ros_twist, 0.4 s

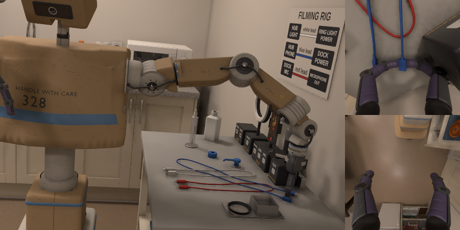R 392 -120 296, 0 0 -100, 0 100 0, 126, tips 0 -74 146, 0 74 147. L 151 762 -1, 0 0 -100, -84 53 0, 13, tips 0 15 131, 0 -15 131. Base. Camera 1208 183 533, -95 15 -26, 12 99 11

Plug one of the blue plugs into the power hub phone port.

right_twist: {linear: {x: 0.000, y: 0.000, z: 0.000}, angular: {x: 0.00, y: 0.00, z: 0.00}}
right_gripper: {position: 0.126}
right_thumb: {thumb_x: 0.000, thumb_y: 0.000, thumb_z: 0.000}
right_index: {index_x: 0.000, index_y: 0.000, index_z: 0.000}
left_twist: {linear: {x: 0.002, y: -0.004, z: 0.038}, angular: {x: 0.00, y: 0.00, z: 0.01}}
left_gripper: {position: 0.000}
left_thumb: {thumb_x: 0.000, thumb_y: -0.028, thumb_z: -0.018}
left_index: {index_x: 0.000, index_y: 0.040, index_z: -0.030}
cmd_vel: {linear: {x: 0.000, y: 0.000}, angular: {z: 0.000}}
